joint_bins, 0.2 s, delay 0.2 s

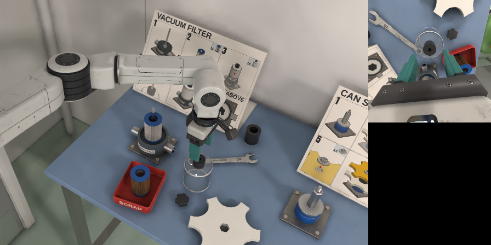R joints -6 82 87 63 -81 -90 -147, 855 -290 168, 0 1 -100, -100 1 0, 58. Torso joints 499. Camera 185 -575 1065, 60 31 -74, 51 -86 6

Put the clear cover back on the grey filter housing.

128 127 128 127 129 128 128 156 128
